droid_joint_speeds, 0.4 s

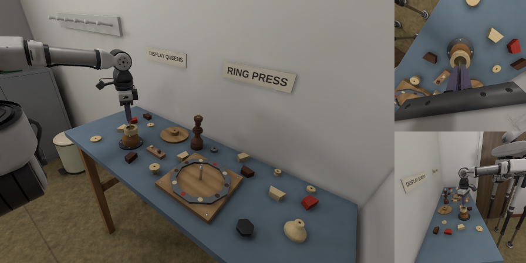R joints -76 112 93 105 70 82 -164, 688 186 133, 0 0 -100, 68 73 0, 5. Torso joints 647. Base. Camera 189 -365 498, 77 36 -52, 45 -89 5

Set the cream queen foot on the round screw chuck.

[-0.03, -0.02, 0.02, 0.02, 0.02, -0.02, 0.02, 1.00, 0.000, 0.000, 0.000, 0.000]
